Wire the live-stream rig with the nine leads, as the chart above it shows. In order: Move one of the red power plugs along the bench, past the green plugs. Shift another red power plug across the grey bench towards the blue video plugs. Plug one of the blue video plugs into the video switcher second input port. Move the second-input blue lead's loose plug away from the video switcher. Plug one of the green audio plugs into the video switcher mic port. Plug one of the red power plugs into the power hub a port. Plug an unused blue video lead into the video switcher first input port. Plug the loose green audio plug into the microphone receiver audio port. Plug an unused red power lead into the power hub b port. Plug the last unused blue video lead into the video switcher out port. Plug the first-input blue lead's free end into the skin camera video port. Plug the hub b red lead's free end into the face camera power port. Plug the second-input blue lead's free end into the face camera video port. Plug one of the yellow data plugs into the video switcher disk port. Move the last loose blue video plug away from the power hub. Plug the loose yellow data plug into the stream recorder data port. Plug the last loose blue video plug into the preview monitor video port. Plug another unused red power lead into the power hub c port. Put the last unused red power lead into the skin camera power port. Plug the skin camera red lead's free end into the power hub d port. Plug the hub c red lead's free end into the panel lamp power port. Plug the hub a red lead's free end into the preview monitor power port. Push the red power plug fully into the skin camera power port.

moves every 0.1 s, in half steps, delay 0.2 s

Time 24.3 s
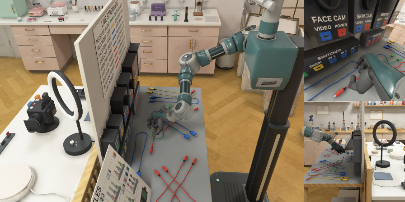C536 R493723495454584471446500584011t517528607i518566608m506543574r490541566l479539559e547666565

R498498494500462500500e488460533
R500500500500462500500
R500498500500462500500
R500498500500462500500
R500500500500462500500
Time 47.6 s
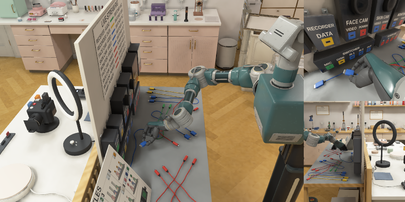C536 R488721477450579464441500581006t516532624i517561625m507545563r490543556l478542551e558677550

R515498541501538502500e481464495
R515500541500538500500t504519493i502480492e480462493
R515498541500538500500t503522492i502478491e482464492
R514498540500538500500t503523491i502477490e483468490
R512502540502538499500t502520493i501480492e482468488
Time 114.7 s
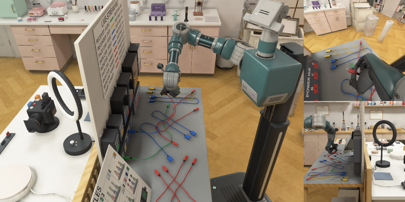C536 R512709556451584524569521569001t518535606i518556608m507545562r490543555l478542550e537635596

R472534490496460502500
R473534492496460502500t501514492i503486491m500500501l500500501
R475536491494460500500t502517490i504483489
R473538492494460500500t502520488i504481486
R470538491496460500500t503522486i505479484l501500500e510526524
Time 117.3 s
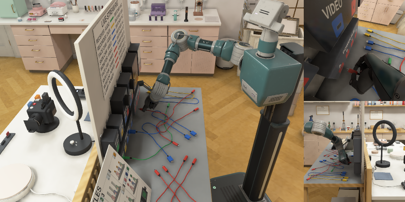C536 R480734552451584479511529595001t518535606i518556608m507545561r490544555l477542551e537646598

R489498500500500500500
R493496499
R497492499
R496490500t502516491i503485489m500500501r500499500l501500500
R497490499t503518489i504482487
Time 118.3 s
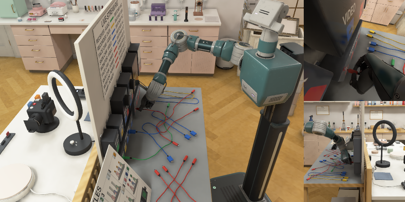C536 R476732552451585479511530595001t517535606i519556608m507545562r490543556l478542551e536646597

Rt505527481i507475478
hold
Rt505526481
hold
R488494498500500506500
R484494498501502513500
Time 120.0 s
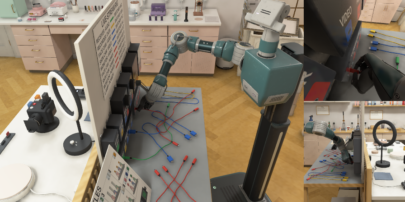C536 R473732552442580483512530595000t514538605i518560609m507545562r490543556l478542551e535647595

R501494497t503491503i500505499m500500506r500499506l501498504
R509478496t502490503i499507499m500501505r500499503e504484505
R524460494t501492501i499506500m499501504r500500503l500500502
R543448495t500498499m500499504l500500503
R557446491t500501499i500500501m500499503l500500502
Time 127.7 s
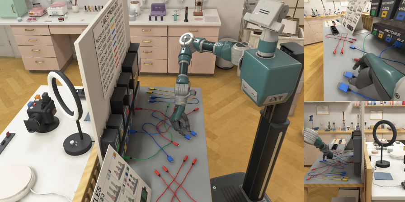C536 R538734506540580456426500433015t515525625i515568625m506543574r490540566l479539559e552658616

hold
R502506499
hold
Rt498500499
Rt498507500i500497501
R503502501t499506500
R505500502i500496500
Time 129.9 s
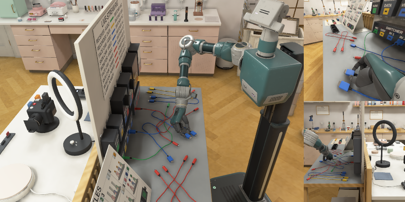C536 R538735505540580455426500433006t516532624i515562625m507544567r490540559l479540553e552661616

R478432490500528500500
R471442488500534500500m500501499r499501499l500501499
R469450487500538500500
R469452487498540501500
R470452484498538501500r500502499
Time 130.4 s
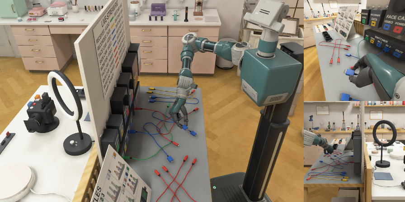C536 R534719504531580449415500448006t515532624i516562625m507544563r490541557l478541551e556660620

R470452484500538500500
R470458486500538500500
R470468486500538500500e472504470
R470478484500538500500e468508466
R470488484499538503500e468514459
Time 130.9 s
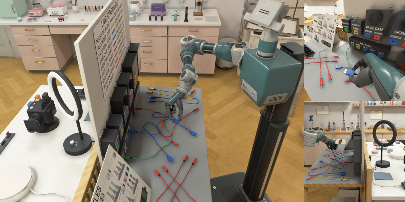C536 R524706500512580441402500480006t515532624i516562625m507545563r490543555l478542551e552663616

R472496484499538503500t502513496i501488496e466516456
R472498484500538500500t502511497i501490497
R470500484500538500500
R472502484500538500500
R472508484500538500500
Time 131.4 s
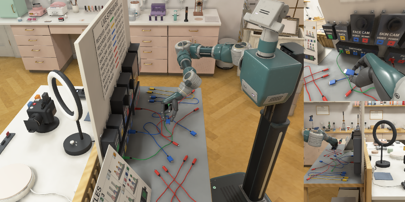C536 R516704497493579440401500512006t516532624i515562625m507545563r490543555l478542551e543666604

R472514484501538502500
R470522484501538502500
R471532482500538500500e480522437
R471540482500538500500t501511497e479512435
R473542483501536502500e480502437
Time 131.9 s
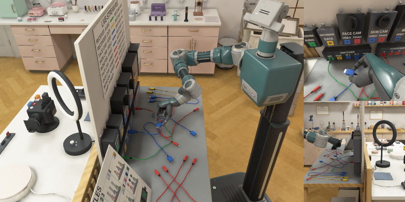C536 R505707492471579447412500548006t516532624i515562625m507545563r490543555l478542551e535672588

R476538484501536502500e482498436
R479532485500538500500e485496433
R484528487500538500500e488496434
R486524488500538500500e490496435
R491518489500538500500e493496436
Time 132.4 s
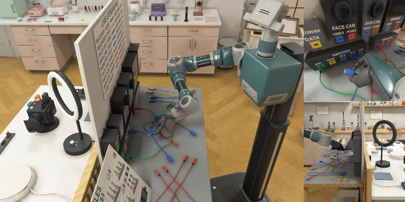C536 R497717489454579459434500575006t516532624i515562625m507545563r490543555l478542551e531673570

R494510492501538502500e494490438
R500506494501538502500e496488439
R504502494500536500500e499488444
R504498494500536500500e500486448
R504498494502538499500e500478444
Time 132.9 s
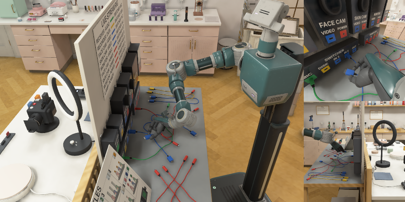C536 R493722487442579478464500593006t516532624i515562625m507545563r490543555l478542551e529671554

R501500493502538499500e501468441
R500502494500538500500e503466445
R486510497500532500500e505474450
R463526500500522500500e507480454
R447530503500512500500e508488466
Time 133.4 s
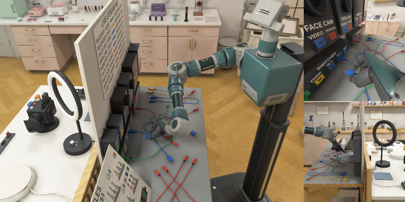C536 R493722487438579497494500600006t516532624i515562625m507545563r490543555l478542551e529665539

R448522504t501512496i502488496
R465510504t501515495i502486495
R486502502t501513496i502488496
Rt500511497i501490497
hold
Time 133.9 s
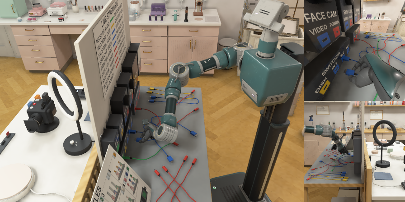C536 R481728488439579506509500600006t516532624i515562625m507545563r490543555l478542551e531662531

Ri502489497
hold
R504500498
hold
R503500497
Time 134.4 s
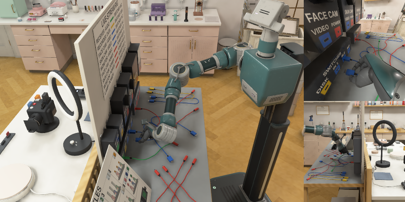C536 R481728488439579506509500600006t515532624i516562625m507545563r490543555l478542551e531662531

hold
hold
hold
R486500502502506499500e506514484
R469500504506512498500e514526470
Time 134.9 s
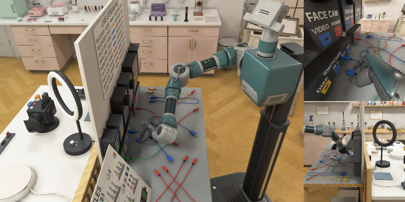C536 R481728487439579506509500600006t515532624i516562626m507545563r490543555l478542551e531662531

R468502502506510498500t502510497e516526470
R477500501502504499500e510518483
R486498502e506512493
R491498504e503510497
R494498502e503510497
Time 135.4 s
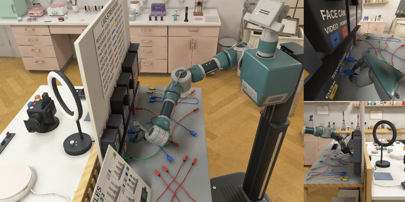C536 R474728488440579511515497599006t516532624i516562625m507545563r490543555l478542551e533667527

R496500502e504510498
R497500503t503513497i502487496
Rt503515495i502484494
Rt504518494i503482493
Rt504520493i504480493
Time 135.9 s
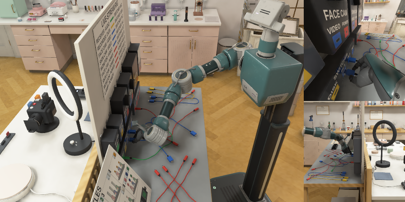C536 R473728488440580511515497599006t515532624i516562625m507545563r490543555l478542551e534669527

Rt504524491i504477491
R504498500
R511498500
R511502500498500501500t504520493i503480493
R505504502t503513496i502487496m500500499
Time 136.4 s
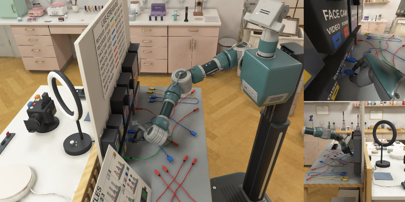C536 R473728489440579511515497599005t515533624i515562625m507545563r490543555l478542551e534669527

R499502503498500501500t502510497i502490497
R494500502
R494498500
R496498502t502511497i502487496
R496500502t502513496i502484495m500500501
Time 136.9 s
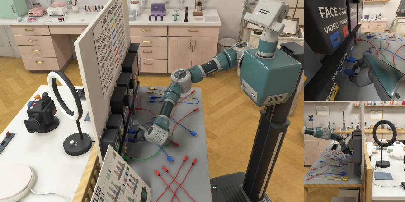C536 R473729489440579510515498599006t516533624i515563626m507545562r490543555l478542551e533669528

R496500502t503515495i503482494
Rt503518494i503480493
Rt504520493i504477491
Rt504522492i505475490
R504498500
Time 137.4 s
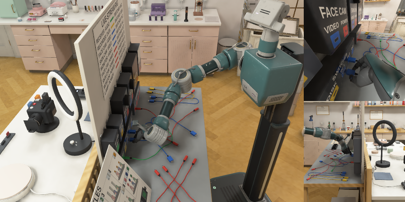C536 R473729489440579510515498599005t515534624i515563625m507545563r490543555l478542551e533669528

R511498500
R515498500t509521492i491477489
R516498498t513512496i488484493m500500499
R516498498t512505499i488491496
R516498498i493490496
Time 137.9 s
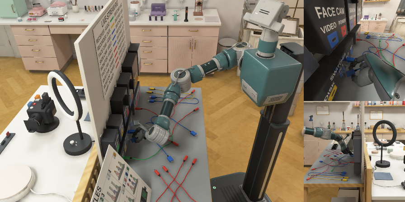C536 R475729489440579510515498599000t509537623i527559625m507545563r490543555l478542551e533669529

Rt507512497i498491497
Rt502513496i500491497
hold
hold
Rt499511497
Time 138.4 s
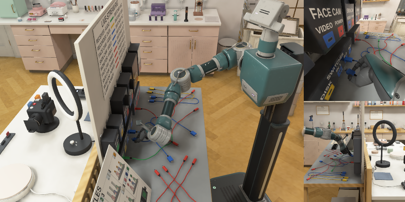C536 R477729489440579510515499599006t520532624i515562625m507545562r490543555l478542551e533669530

hold
R504498498502496499500
R502498495507486501500
R500496494512476504500e496486502
R500496494515472505500
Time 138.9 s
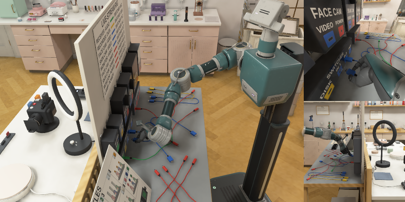C536 R477729489440579510514498599006t518532624i515563625m507545562r490543555l478542551e533669530

R498496494512478504500
R488496498505488502500
R482498499
R485498500
R491500499
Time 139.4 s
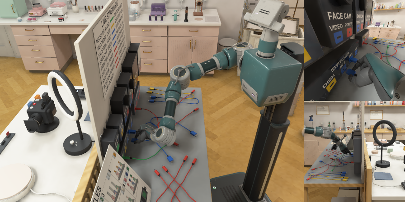C536 R475728488436577505495489599006t518532624i515563625m507545562r490543555l478542551e532666531

R496498502t500510497i502488496
R499500503
hold
hold
hold
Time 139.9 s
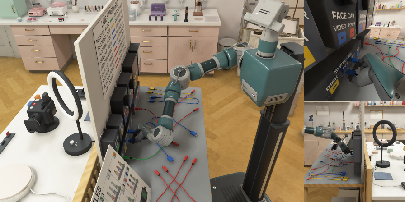C536 R472728488436577505495489599006t517532624i515562625m507545562r490543555l478542551e532666531

hold
R506498500
R510498498
R514498498t499511497
R516498498
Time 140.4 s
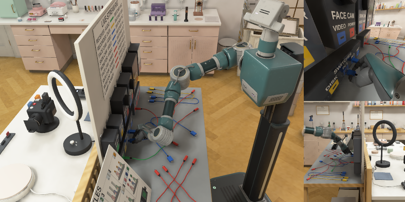C536 R473728488436577505495489599006t517532624i515562625m507545562r490543555l478542551e532666531

R516498498
R514500498
R510500498
Rt502512497m500500501
Rt502515496i502486496
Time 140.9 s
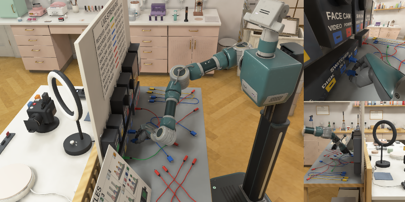C536 R476728488436577505495489599006t515532624i515562625m507545562r490543555l478542551e531666532

Rt502517494i503484494
Rt502519493i503481493
Rt502521492i504479492
Rt502523491i504477491
hold
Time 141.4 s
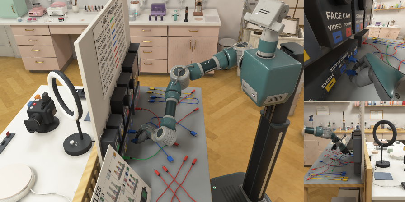C536 R476728487436577505495489599005t516533624i515562625m507545563r490543555l478542551e531666531

R503498501499504503500
R502498504493516509500
R498500505490522513500
R489500505495514509500
R482498503
